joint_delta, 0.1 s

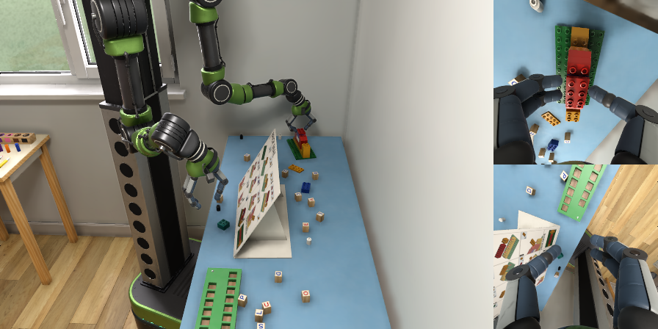R joints 34 -12 132 43 -109 114, 355 -322 1037, 1 0 -100, -64 -77 -1, 43, tips 0 -31 145, 12 30 147, -12 30 147. L joints 54 -3 89 17 -49 151, 349 552 831, -1 1 -100, 84 54 0, 35, tips 0 26 130, 12 -26 131, -12 -26 131. Torso joints 752. Base. Camera 843 -1070 1693, -37 77 -53, 91 42 -3

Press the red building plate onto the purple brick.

R500500500500500500501t500500500i500501500m500501500 L499501503498497503501t500500500i500500499m500500499 B500500500
